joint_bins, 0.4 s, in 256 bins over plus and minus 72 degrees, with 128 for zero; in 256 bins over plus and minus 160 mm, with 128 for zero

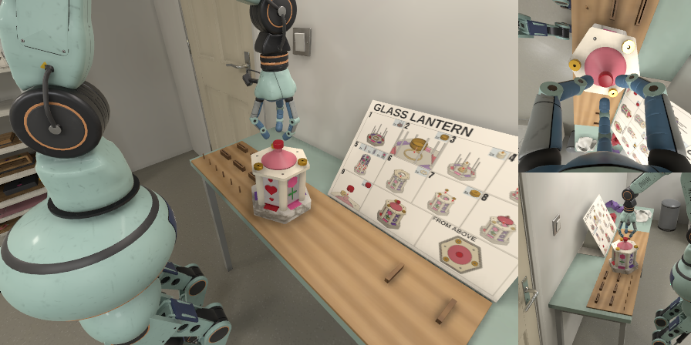R joints 15 9 121 3 43 3, 368 -99 243, 0 0 -100, 94 -33 0, 38, tips 0 -27 146, 23 13 147, -24 14 147. Torso joints 285. Base. Camera 28 -536 513, 44 69 -58, 81 -58 -7

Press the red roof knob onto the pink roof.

134 106 142 129 136 122 213 128 103 128 149 141 128 107 140 128 128 128 128 128
